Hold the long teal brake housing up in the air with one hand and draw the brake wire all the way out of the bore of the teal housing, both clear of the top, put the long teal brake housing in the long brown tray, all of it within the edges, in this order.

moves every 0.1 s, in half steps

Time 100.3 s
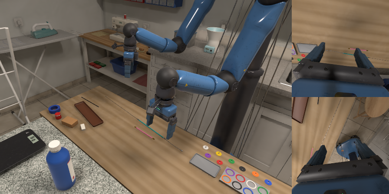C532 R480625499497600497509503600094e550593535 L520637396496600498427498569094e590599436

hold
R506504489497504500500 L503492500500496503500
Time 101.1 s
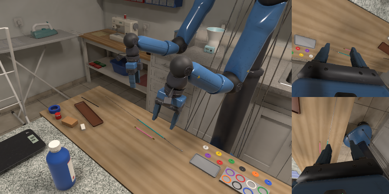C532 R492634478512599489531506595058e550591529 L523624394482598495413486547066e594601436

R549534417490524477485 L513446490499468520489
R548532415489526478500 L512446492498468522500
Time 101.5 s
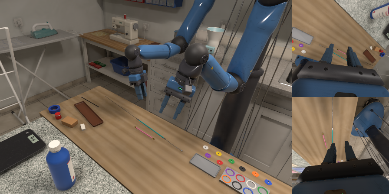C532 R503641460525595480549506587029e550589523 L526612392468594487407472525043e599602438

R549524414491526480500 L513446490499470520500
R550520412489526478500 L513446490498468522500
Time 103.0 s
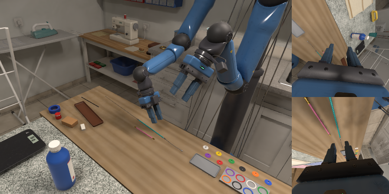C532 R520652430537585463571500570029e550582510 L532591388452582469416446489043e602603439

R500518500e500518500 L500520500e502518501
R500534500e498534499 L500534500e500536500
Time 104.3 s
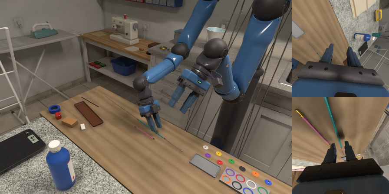C532 R520665430537585463571500570029e550594510 L532604388452582469416446489043e602615439

R503510497
R501510496
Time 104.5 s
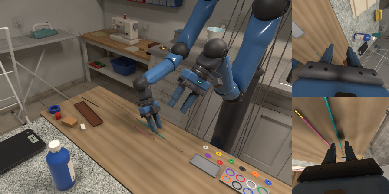C532 R520666430537585463571500570029e549594509 L532604388452582469416446489043e602615439

R500508497498498499500
R501508498
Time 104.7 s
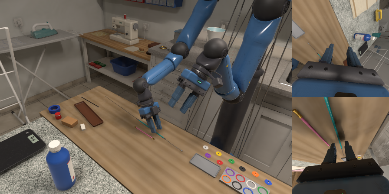C532 R521667429538585462571500571029e549593508 L532604388452582469416446489043e602615439

R500510500500500500500
R500508500
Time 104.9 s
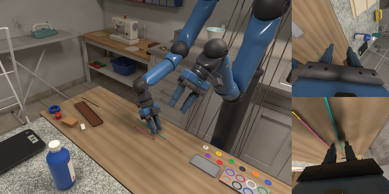C532 R521668429538585462571500571029e548592508 L532604388452582469416446489043e602615439

R500506500
R502506501
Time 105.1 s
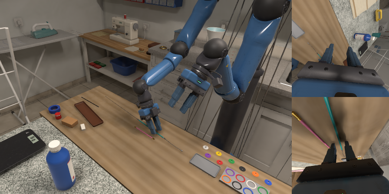C532 R520669429538585462571500571029e548592508 L532604388452582469416446489043e602615439

R500506500
R500508500
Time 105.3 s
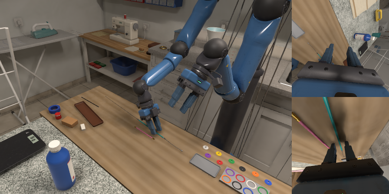C532 R521669429538585462571500571029e548591507 L532603388452582469416446489043e602615439

R500510500
R500500500
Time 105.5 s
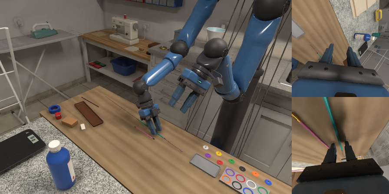C532 R521669429538585462571500571029e547590507 L532603388451582469416446489043e602615439

hold
hold
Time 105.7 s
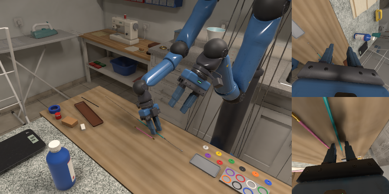C532 R521669429538585462571500571029e548591507 L532604388452582469416446489043e602615439

hold
hold
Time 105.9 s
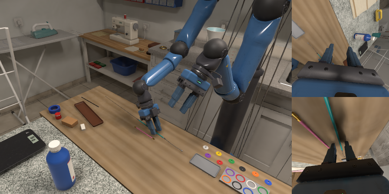C532 R520669429538585462571500571029e548591507 L532604388452582469416446489043e602615439

hold
R502500501500500500471
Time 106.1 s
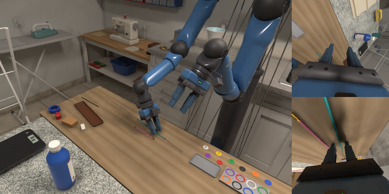C532 R521669429538585462571500571029e548591507 L532604388452582469416446489043e602615439

hold
hold
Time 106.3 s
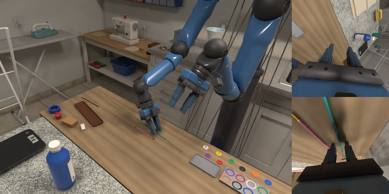C532 R521669429538585462571500571029e548592508 L532604388452582469416446489043e602615439

hold
hold
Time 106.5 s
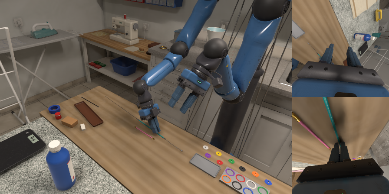C532 R521669429538585462571500571005e548592508 L532604388452582469416446489043e602615439

hold
hold
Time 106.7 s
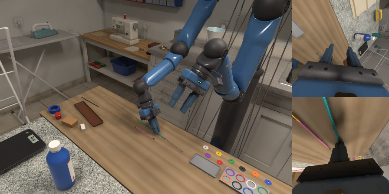C532 R521669429538585462571500571004e548592508 L532604388452582469416446489043e602615439

hold
hold
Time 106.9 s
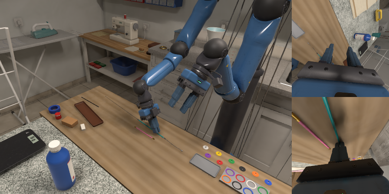C532 R521669429538585462571500571004e548592508 L532604388452582469416446489043e602615439

hold
R500480500 L500498500500496503500
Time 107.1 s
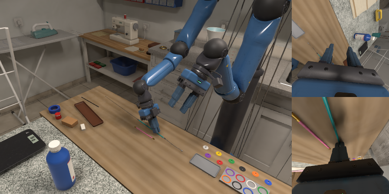C532 R521669429538585462571500571004e548592508 L532604388452582469416446489043e602615439

R500460500 L500500500502492504500
R500440500 L502502501502486504500
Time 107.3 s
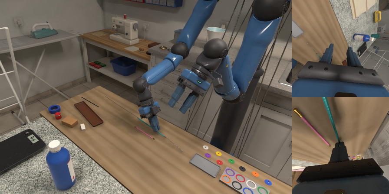C532 R520665429537585462571500571004e549594509 L531604388451581468418445486043e603615440

R500428497499502502500 L502504507502484507500
R497422495492508509500 L503508513504482508500
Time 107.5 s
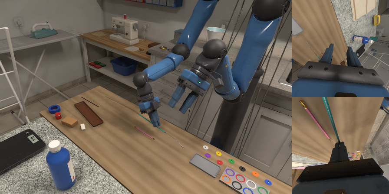C532 R520657429536585462571501570004e551596511 L532604388451580465420443481043e604616441

R495420493486514517500 L503514518502482507500
R495420491484518520500 L504516521501482508500
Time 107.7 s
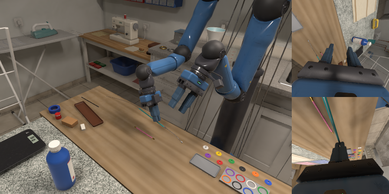C532 R520648428529585456575509566004e555600515 L532606390452579463423441474043e607616444

R493418487482520522500 L504516521502482510500
R491418485484520523500 L504516521504482508500
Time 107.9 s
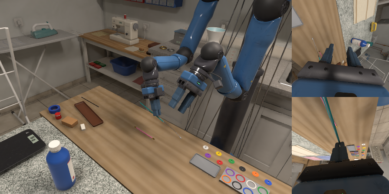C532 R519639427518584449578519559004e559603518 L532608393452578460427439469043e610617447

R490420484484518523500 L503518518502484507500
R490428484485516519500 L503516515502484507500
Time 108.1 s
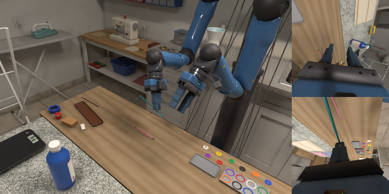C532 R518630425507582443580530552004e561605519 L533609395452577458431437464043e613617449

R491438485486516517500 L503512515502486507500
R493450487490512515500 L501510514502490504500
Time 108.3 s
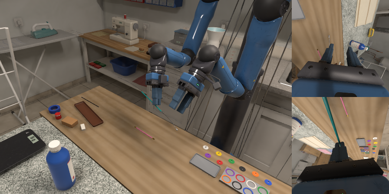C532 R517623424498579439581538546004e563605519 L533611396453576456435436459043e616617450

R495460491493508512500 L501508511502492504500
R496470492494506508500 L502506507502494501500
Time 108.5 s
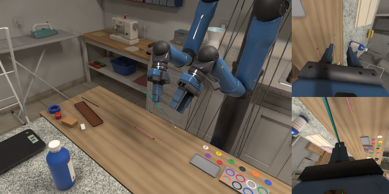C532 R516619422492577437580543542004e564605519 L533612398453576455437435457043e618617451

R498482496496506505500 L502504504502496501500
R498492499
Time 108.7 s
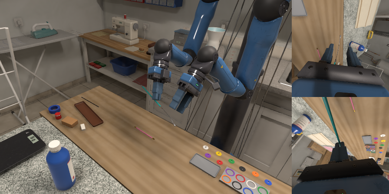C532 R516617422489576436580545539004e564606519 L533612398454576454438435455043e618617451

hold
hold
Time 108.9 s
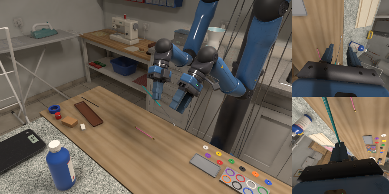C532 R516617422489576436580545539004e564606519 L533613398454576454438435455043e618617451

hold
R500498500
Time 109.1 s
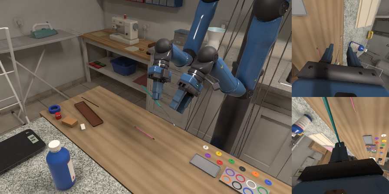C532 R516617422489576436580545539004e564606519 L533613398454576454438435455043e618617451

hold
hold
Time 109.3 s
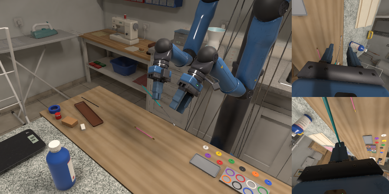C532 R516616422489576436580545539004e564606519 L533612398454576454438435455043e618617451

R500500500
hold
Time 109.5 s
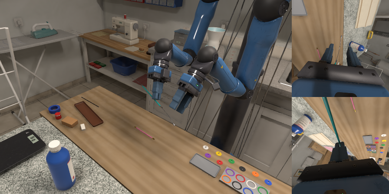C532 R516616422489576436580545539004e564605519 L533612398454576454438435455043e618617451

hold
hold
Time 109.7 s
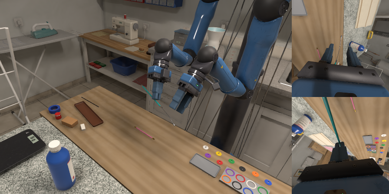C532 R516616422489576436580545539004e564605519 L533612398454576454438435455043e618617451

hold
hold
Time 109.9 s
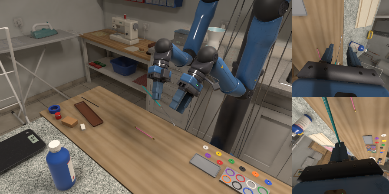C532 R516616422489576436580545539004e564605519 L533612398454576454438435455043e618617451

hold
hold
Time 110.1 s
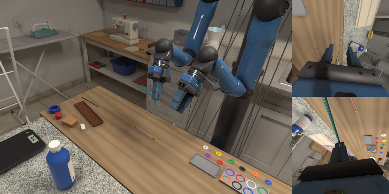C532 R516616422489576436580545539004e564605519 L533612398454576454438435455043e618617451

hold
hold
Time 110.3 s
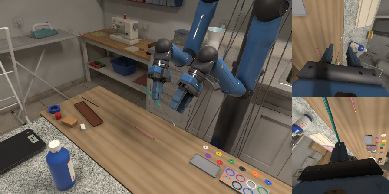C532 R516616422489576436580545539004e564605519 L533612398454576454438435455043e618617451

hold
hold
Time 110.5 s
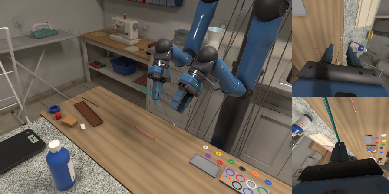C532 R516616422489576436580545539004e564605519 L533612398454576454438435455043e618617451

hold
hold
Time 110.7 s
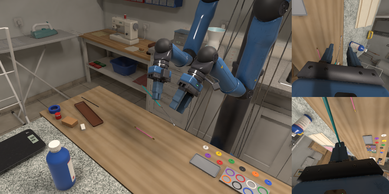C532 R516616422489576436580545539004e564605519 L533612398454576454438435455043e618617451

hold
hold
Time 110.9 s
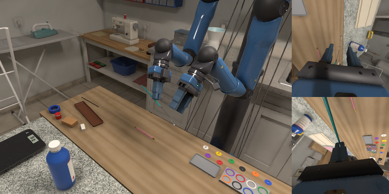C532 R516616422489576436580545539004e564605519 L533612398454576454438435455043e618617451

hold
hold
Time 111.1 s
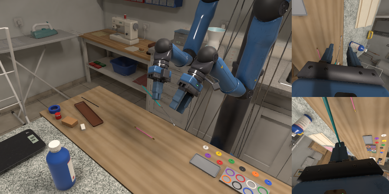C532 R516616422489576436580545539004e564605519 L533612398454576454438435455043e618617451

hold
hold
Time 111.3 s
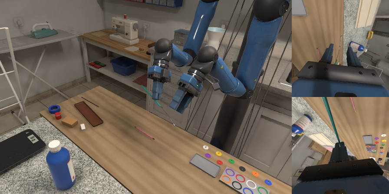C532 R516616422489576436580545539004e564605519 L533612398454576454438435455043e618617451

hold
hold
L489516491500500500492
